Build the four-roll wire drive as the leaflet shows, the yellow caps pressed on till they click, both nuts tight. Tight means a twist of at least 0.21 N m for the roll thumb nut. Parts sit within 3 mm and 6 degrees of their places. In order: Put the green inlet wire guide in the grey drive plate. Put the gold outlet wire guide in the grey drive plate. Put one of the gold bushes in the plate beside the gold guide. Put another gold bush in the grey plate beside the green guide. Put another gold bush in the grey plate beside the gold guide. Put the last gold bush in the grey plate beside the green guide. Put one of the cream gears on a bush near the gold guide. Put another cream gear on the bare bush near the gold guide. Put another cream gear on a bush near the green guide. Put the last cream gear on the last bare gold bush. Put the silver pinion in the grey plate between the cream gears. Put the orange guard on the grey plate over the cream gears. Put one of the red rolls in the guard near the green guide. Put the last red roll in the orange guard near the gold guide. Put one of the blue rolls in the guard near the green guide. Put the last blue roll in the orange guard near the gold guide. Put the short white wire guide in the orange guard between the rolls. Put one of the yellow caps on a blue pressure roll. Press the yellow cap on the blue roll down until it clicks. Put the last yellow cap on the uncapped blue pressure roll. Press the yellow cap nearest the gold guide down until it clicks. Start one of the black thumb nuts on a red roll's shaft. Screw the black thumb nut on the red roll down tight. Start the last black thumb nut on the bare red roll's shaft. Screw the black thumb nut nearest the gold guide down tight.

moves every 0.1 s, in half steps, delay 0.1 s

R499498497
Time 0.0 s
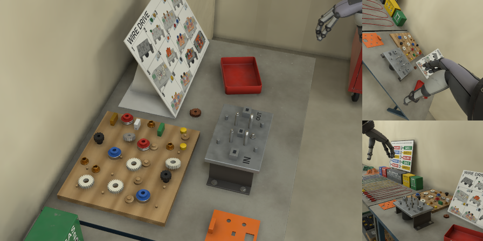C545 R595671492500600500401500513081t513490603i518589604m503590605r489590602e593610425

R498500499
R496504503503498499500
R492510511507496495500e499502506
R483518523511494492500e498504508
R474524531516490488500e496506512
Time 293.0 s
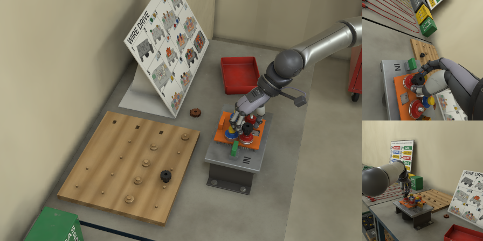C545 R544731477501600500408501460035t512515605i520563605m505563605r492534556e629687524

R498498499499372502500
R499498497499368502500
R498498495499366502500
R498498495499366502500e400484458
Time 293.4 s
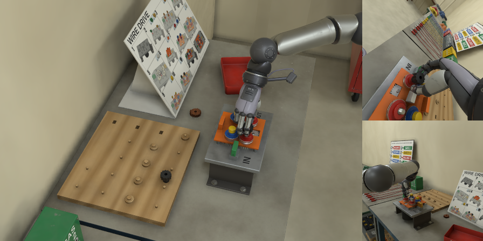C545 R544731477501600501462501407035t512515605i520563605m505563605r492534556e620684522

R500498496499366502500
R502498496500368500500
R502498496500368500500t500501500
R502498496500368500500t500503500m500499500
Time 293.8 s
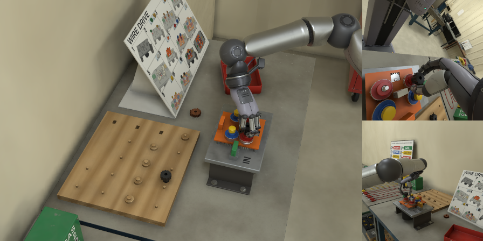C545 R544731477500600500533500406035t512515605i520563605m505563605r492534556e602681513

R502498496500366500500t501509499i500497500m500496500r500500499
R501498498501380498500t500505500i500492500m500492500r500499500e451482444
R501498498503402499500t500505500i500490500m500495500
R501498498503436499500t499498500i500496500m500495500
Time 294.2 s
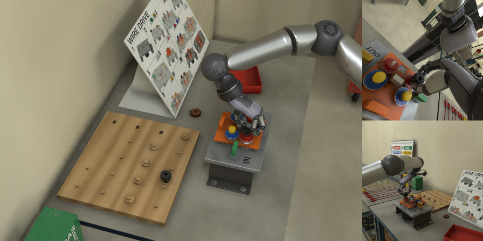C545 R544731477500600499595500468027t513521604i520560605m505560605r492534555e590679503

R501498498502468501500t500503499i500499499m500499499
Rt500510497i499497498m500496498r500501498
R500498500t501517495i499493498m500493497r500500497
Rt501517495i499491498m500492497
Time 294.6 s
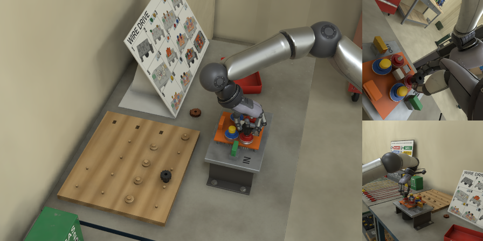C545 R544731477500600500600500496023t513521604i520558605m505557605r492533555e588678500

Rt502514496r500500498
R503498499500514500500t502515496r500500498
R502498501500536500500r500500498
R500498500500570500500r500500498
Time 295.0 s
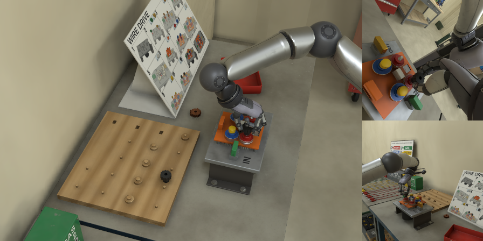C545 R544731477500600500600500495021t512523604i520557605m505556605r492533552e588678500

R501498498500602500500r500500498
R501498498500622500500
R503498499500632500500m499492497r500501498
R503498499500634500500e585508566
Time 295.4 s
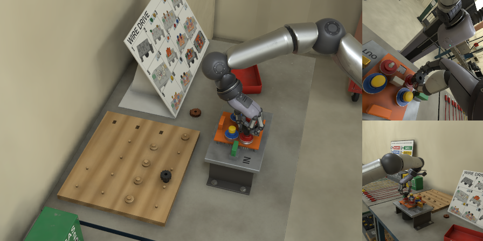C545 R544731477500600500588500452021t512523604i520557605m506556605r492533550e593678505

R501498498500634500500
R501498498500634500500
R501498498499634502500t504516496r500501499
R501498498499634502500
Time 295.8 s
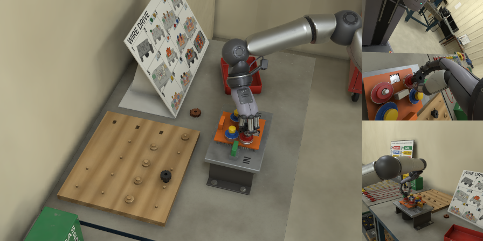C545 R544731477500600501516501401021t512523604i520557605m505556605r492534548e608679516

R501498498497634501500e596524536
R500498496497630501500
R500498496498624504500
R500498496499618502500e541480499
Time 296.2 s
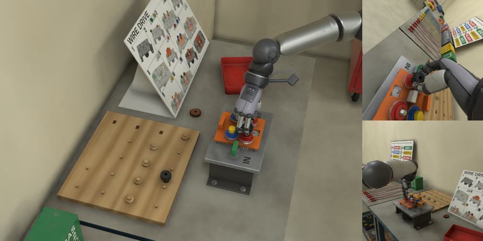C545 R544731477501600501447502415021t513523604i520557605m505556605r492535547e625682522

R500498496499612502500e519478494
R500498496499612502500e496488495
R500498496499618502500e469488490
R497498496499626502500e444462474
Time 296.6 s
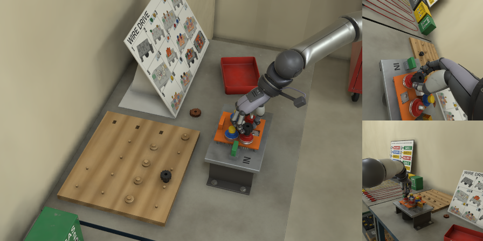C545 R544731477501600500402501480021t513523604i520557605m505556604r492535547e629679522

R497498496501632503500
R497498496502634501500
R497498496502634501500e402422416
R497500496502634501500e405434406
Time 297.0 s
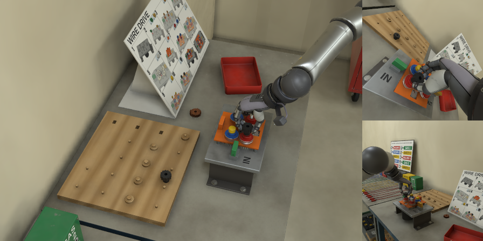C545 R544731477500600499416501555021t513522604i520557605m505556604r492535547e618668515

R496500498502634501500t502517495i498492498m500494498r500501499
R496498498501634498500
R498498499501634498500e425492428
R499500497501630498500t503514496i499494499m500495499e436494429
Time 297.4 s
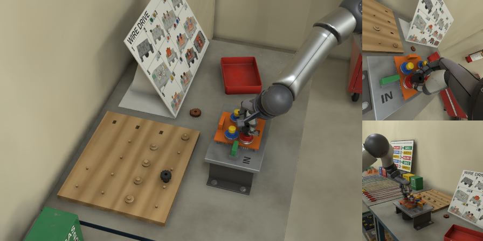C545 R544731477499600500483500599021t512522604i520556605m505555604r492536547e602659499

R499500497501612498500t502505499i500498499m500498499e452488429
R499498497501590498500t501499500i500501500m500501500e468482433
R499498497500556500500t501498500i500502500m500502500
Rt501497500i500503500m500503500
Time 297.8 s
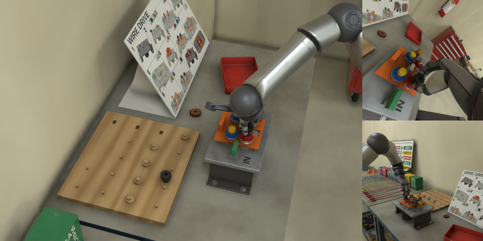C545 R544731477500600500551500586023t511521604i519556605m505556605r492536547e593657486

R501500498498508499500t501496500i500504500m500504500
R502500496t501496500i500504500m500505500r500499504
Ri500504500r500497505
Rr500498506
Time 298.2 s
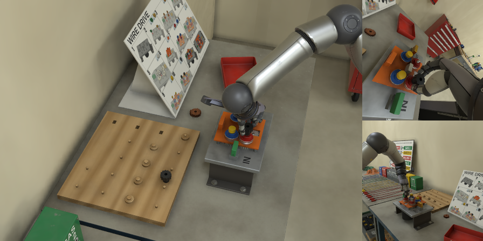C545 R544731477500600500561500579031t512517605i519561605m505561605r492536547e592657484

Rr500499505
Rr500500504
hold
hold
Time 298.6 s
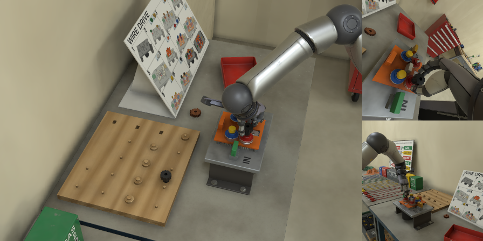C545 R544731477500600500561500579035t512515604i519563605m505563605r492534553e592657484

R502500496500476500500e511480483
R501500498500450500500
R501498498500414500500
R501498498500390500500e553476533
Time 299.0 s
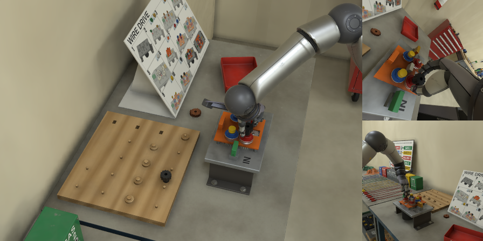C545 R544731477500600500555500584035t512515604i519563605m505563605r492534555e593654482

R503498499500374500500e563488559
R501498498499370502500
R502498496499368502500e581512587
R502498496500368500500
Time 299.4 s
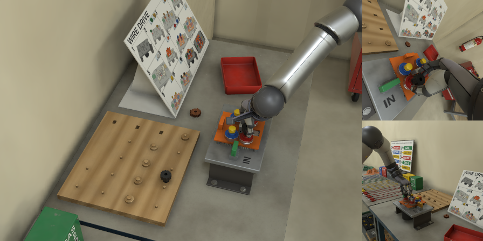C545 R544731477500600500481500598035t512515605i519563605m505563605r492534555e604651491

R502498496500368500500e589548600
R500498496500368500500e587592617
R500498496499370502500e578642624
R501500498501374503500e566664609
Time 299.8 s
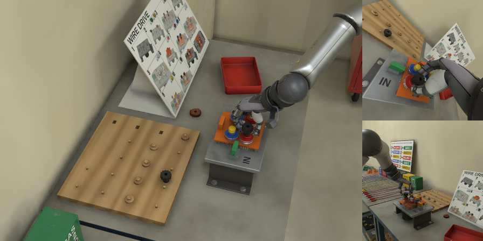C545 R544731477501600499415501553035t512515605i519563605m505563605r492534555e619659508

R500500500501376503500e550644572
R500500500502378501500e530604541
R500498500500378500500
R500498500499380502500
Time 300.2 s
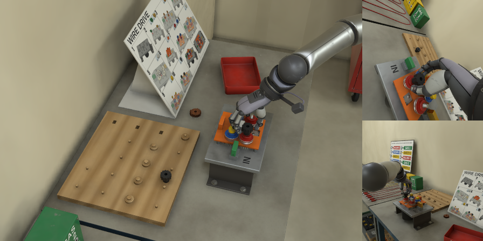C545 R544731477501600500401501488035t512515605i519563605m505563605r492534555e628684523

R497498501499376502500
R498500499499372502500
R499498497499368502500
R498498495499366502500
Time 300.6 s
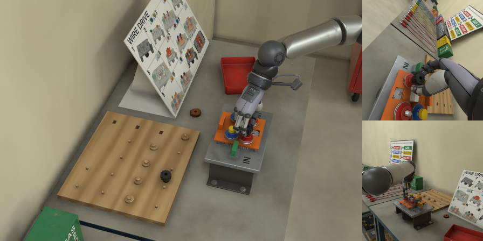C545 R544731477501600501443501418035t512515605i519563605m505563605r492534555e624685523

R498498495499366502500
R500498496497366501500
R500498496498368499500
R502498496500368500500
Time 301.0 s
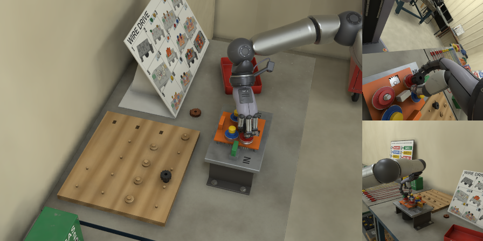C545 R544731477500600501511501401035t512515605i519563605m505563605r492534555e607681516

R502500496500368500500t500502500
R501500498502366501500t501508499i500497500m500497499r500500499e433500443
R501498498502378501500t500508500i500493500m501493500r500500501
R501498498502400501500t500505500i500490500m501490500e468482458
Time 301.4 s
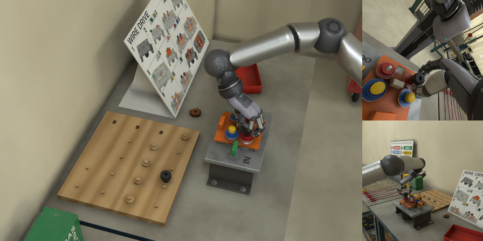C545 R544731477500600499586500449033t512517604i519563605m505563605r492534555e592680505

R501498498502432501500t500503500i500496500m500496500r500500501
Rt500500499i501500500m500501500
R500498500500488500500t500508498i500498499m500499499r500500499
Rt500515496i499494498m500495498r500500497
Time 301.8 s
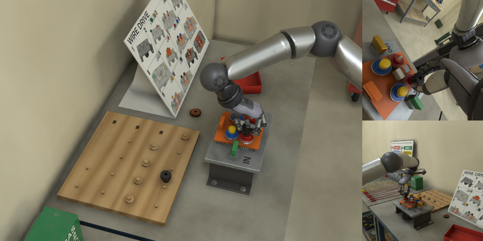C545 R544731476500600500600500495024t513521604i520558606m505557605r492534556e588677499

Rt501518495i499491498m500492497
Rt501516495
Rt501516495i499491498m500491497r500500498
Rr500500498
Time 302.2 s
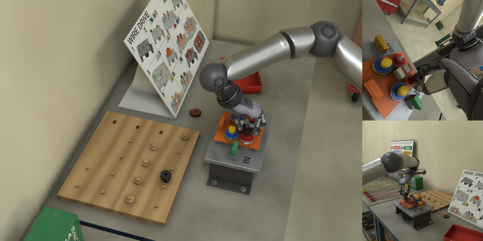C545 R543731477500600499600500496021t513524604i520558605m505557605r492534553e588677499

R503496499r500500498
Rr500500498
hold
Rr500500498
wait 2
R503498499502522501500t502517495r500501498
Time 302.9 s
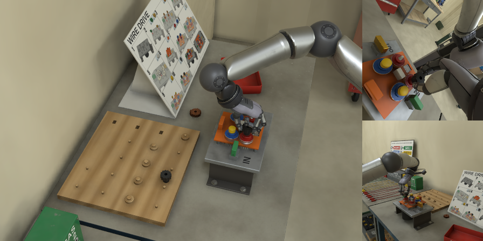C545 R544731477500600499600500495021t513523604i520557605m505557605r492534550e588677500

R503498499502550501500
R503498499500584500500
R503498499500610500500
R503496499500626500500r500501499
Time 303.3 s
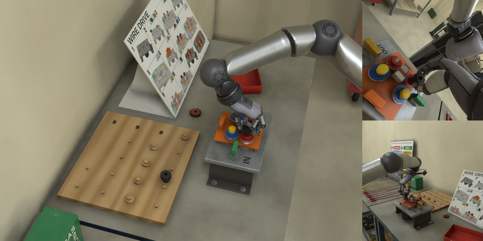C545 R544731477499600500596501470021t512523604i520557605m506557605r492535547e590677502

R503498499500632500500
R503498499498634499500
R501498498498634499500e596512563
R501498498498634499500
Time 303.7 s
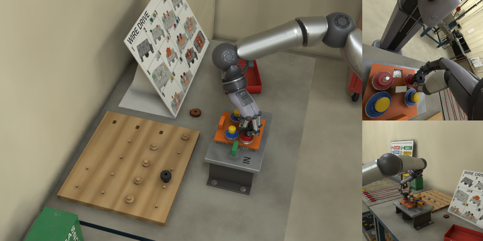C545 R544731477500600501547501412021t512524604i520557605m506557605r492536547e601678511

R501498498499634502500
R501498498499634502500t504516495
R502498496499632502500
R500498496499624502500e574500515
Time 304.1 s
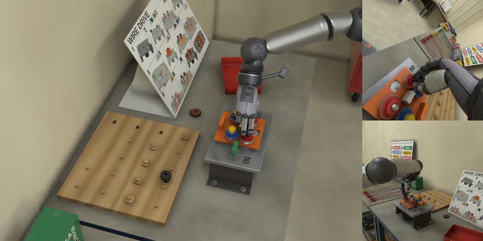C545 R544731477501600501467501406021t512524604i521557605m506557605r492536546e619680520

R500498496499618502500
R500498496499612502500
R500498496499608502500e515420467
R500498496499608502500e495434468
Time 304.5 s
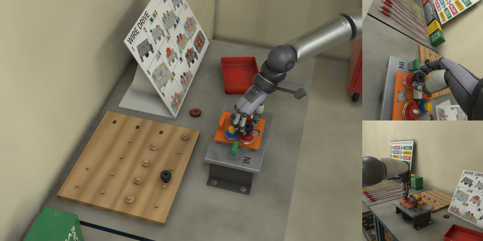C545 R544731477501600501412501453021t514524604i520557605m506557605r492536546e629676521

R499498497499612502500e473458474
R496498498499618502500e451456464
R496498498499624502500
R496498498502630501500
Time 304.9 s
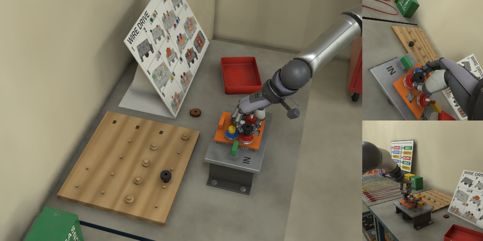C545 R544731477501600500402501519021t514523604i520557605m506557605r492536546e626666515

R496498498502632501500e408434405
R496498498502634501500
R498498499500634500500
R498498499500634500500e417490419
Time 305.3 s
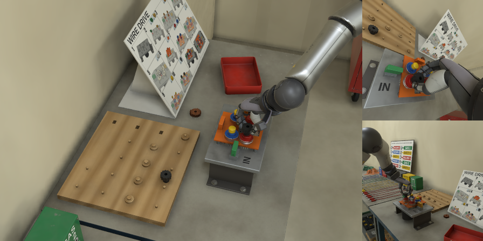C545 R544731477500600500445500583021t513522604i520556605m506556605r492536546e611654499

R498498499500634500500
R498498499500632500500t502515496i499495498m500495498e433518448
R498498499500614500500t501506499i500498500m500498500
R500498500501590498500t501499500i500501500m500501500
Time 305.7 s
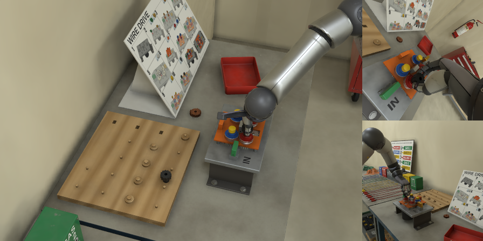C545 R544731477499600500523500597021t512522604i520555605m506556605r492536546e597653486

R500498500498556499500t502498500i500502500m500501500
R501498498t502497500i500504500m500503500
R502498496498508499500t502497500i500505500m500504500
R502498496t501495500i500505500m500505500r500499504
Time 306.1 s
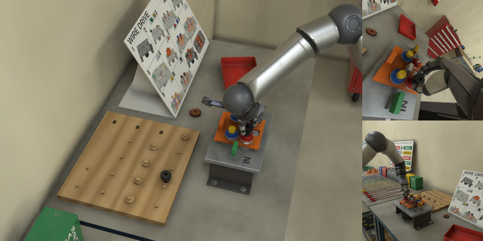C545 R544731477500600500560500580026t512519605i520558605m506558605r492536546e592655483

Rt500497500
Rr500499504
Ri500501500r500499505
R501500498
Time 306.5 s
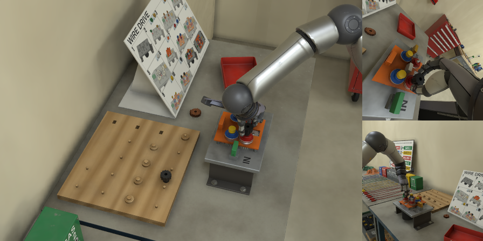C545 R544731477500600500561500580035t513515605i520562605m506563605r492535550e592656483

Rr500499504
R499500497r500500502
hold
hold
